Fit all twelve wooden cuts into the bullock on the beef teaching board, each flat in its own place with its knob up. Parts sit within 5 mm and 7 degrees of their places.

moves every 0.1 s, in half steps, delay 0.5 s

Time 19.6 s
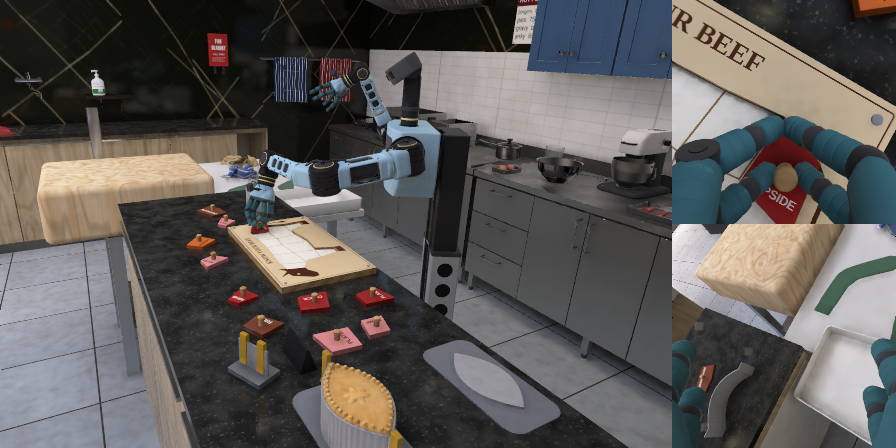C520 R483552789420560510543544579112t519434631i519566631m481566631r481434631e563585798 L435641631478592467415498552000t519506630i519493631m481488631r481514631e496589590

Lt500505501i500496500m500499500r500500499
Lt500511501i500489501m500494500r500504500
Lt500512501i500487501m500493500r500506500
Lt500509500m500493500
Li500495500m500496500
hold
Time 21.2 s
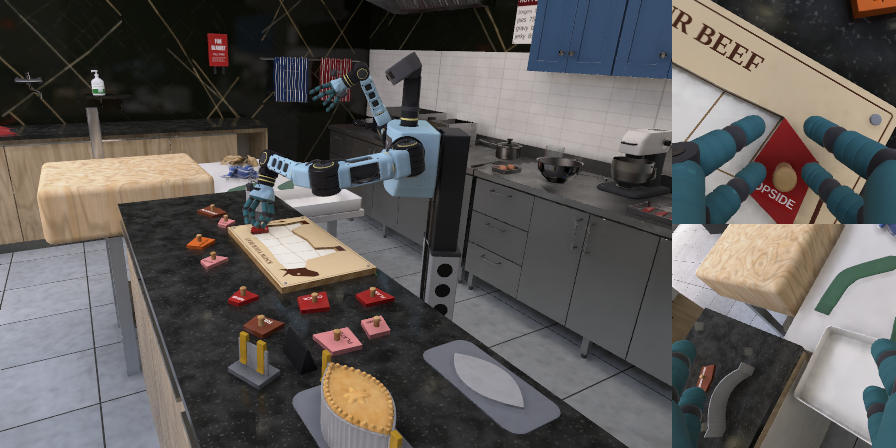C520 R483552789421560510543544579112t519434631i519566631m481566631r481434631e563585798 L435640631478592467415498552025t519521631i519479631m481479631r481521631e496589590

L466486414497548503500
L465492416497548503500
L466494414497546503500
L468498416497546503500
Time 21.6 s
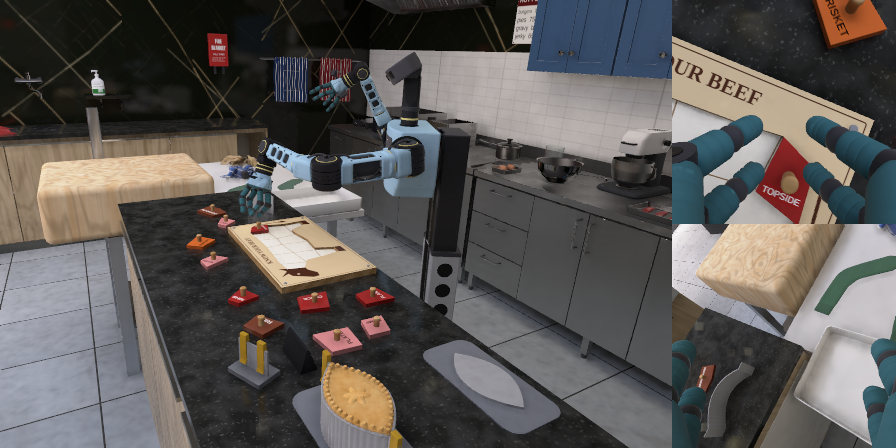C520 R483552789420560510543544579112t519434631i519566631m481566631r481434631e563585798 L433630626473591469422498563028t519522631i519478631m481478631r481522631e497584585

L468498416499546504500
L468500416499546504500
L468500416499546504500
L468502416499546504500
